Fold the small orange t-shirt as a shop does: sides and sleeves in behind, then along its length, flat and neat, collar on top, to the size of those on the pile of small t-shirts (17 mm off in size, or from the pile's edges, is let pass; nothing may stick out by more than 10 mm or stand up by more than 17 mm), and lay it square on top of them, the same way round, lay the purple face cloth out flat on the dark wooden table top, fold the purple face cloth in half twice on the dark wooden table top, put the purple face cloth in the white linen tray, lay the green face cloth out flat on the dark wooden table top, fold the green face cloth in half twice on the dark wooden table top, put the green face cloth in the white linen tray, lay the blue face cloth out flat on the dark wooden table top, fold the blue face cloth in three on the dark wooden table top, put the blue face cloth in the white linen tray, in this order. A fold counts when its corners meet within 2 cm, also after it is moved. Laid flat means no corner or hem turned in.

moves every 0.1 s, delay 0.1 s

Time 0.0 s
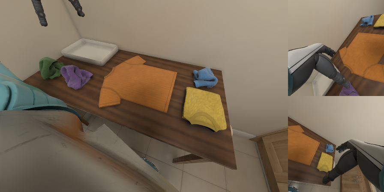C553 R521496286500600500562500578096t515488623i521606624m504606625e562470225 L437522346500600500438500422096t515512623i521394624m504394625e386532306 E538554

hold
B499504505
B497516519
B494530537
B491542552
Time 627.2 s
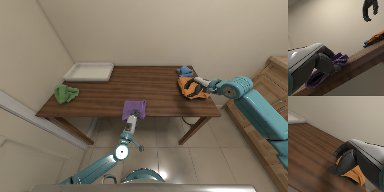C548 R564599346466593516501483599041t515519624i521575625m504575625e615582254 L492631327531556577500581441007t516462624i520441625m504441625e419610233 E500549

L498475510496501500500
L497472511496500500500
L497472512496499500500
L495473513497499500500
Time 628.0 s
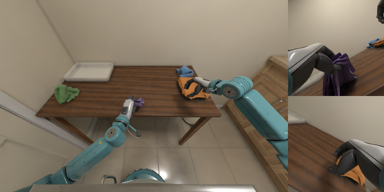C548 R564599346466593516501483599041t515519624i521575625m504575625e615582254 L487610337529564571500575433006t516463624i520441625m504442625e415608242 E500549

L489478514497499501500
L488480514498499501500
L486480513499498501500
L484481513499498501500i500513495
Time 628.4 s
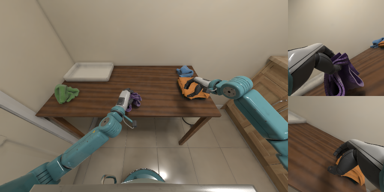C548 R564599346466593516501483599041t515519624i521575625m504575625e615582254 L482602343527567570500572431006t516463624i520441625m504442625e412605250 E500549

L482481513499499502500
L480482514499499502500
L479483514499498501500
L478484513499498501500t501483493e483485513
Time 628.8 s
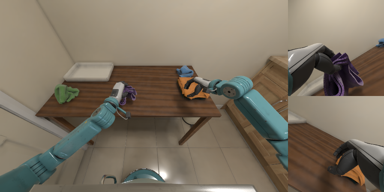C548 R564599346466593516501483599041t515519624i521575625m504575625e615582254 L474594349524568569500571430006t516463624i521441625m504442625e406600256 E500549

L478485512
L481488510499499501500
L486492507499499501500
L492495504
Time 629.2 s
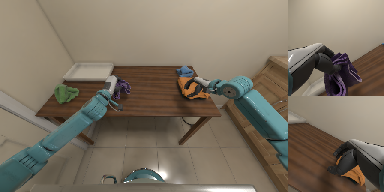C548 R564599346466593516501483599041t515519624i521575625m504575625e615582254 L466589353522569569500570429006t516463624i521441625m504442625e400595259 E500549

hold
hold
hold
hold
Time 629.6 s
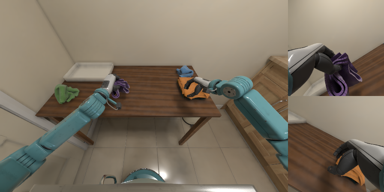C548 R564599346466593516501483599041t515519624i521575625m504575625e615582254 L465589353521569569500570429006t516463624i521441625m504442625e400594259 E500549

hold
hold
hold
hold
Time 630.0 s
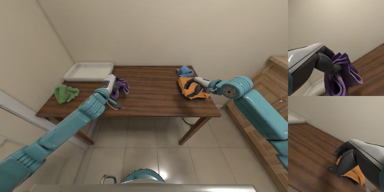C548 R564599346466593516501483599041t515519624i521575625m504575625e615582254 L465589353521569569500570429006t516463624i521441625m504442625e400594259 E500549

hold
hold
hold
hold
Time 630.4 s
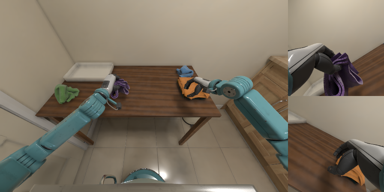C548 R564599346466593516501483599041t515519624i521575625m504575625e615582254 L465589353521569569500570429006t516463624i521441625m504442625e400594259 E500549

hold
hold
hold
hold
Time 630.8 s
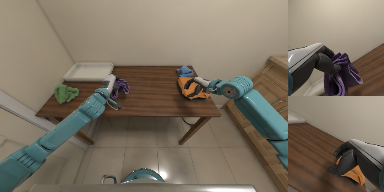C548 R564599346466593516501483599041t515519624i521575625m504575625e615582254 L466589353521569569500570429006t516463624i521441625m504442625e400594259 E500549

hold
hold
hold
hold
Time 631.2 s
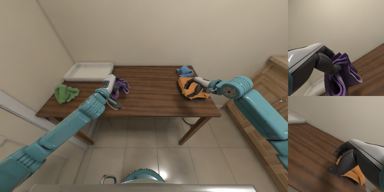C548 R564599346466593516501483599041t515519624i521575625m504575625e615582254 L465589353521569569500570429006t516463624i521441625m504442625e400594259 E500549

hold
L493496502
L484492505
L474486508
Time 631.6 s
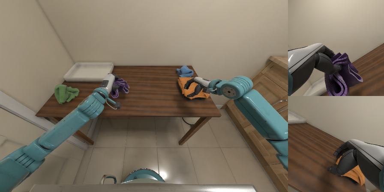C548 R564599346466593516501483599041t515519624i521575625m504575625e615582254 L462587354521569569500570429006t516463624i521441625m504442625e397593259 E500549

L467484510
L463483510
L462484511e473474496
L462485511501500501500e474473496
